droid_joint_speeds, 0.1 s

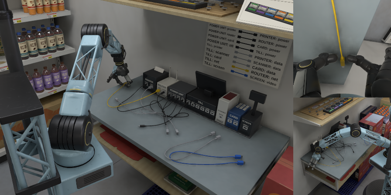R joints -54 55 -4 68 -4 48 -57, 631 681 10, 18 7 -98, -35 94 0, 23, tips 0 -24 158, 30 124 157, 0 22 160, -30 124 158. Torso joints 456. Base. Camera -126 -818 851, 47 73 -49, 85 -53 2

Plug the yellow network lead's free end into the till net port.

[0.01, 0.02, 0.01, -0.02, 0.00, 0.00, -0.01, 0.85, 0.000, 0.000, 0.000, 0.000, 0.000, 0.000, 0.000, 0.000, 0.000, 0.000, 0.000, 0.000, 0.001, 0.000, 0.000, 0.00]
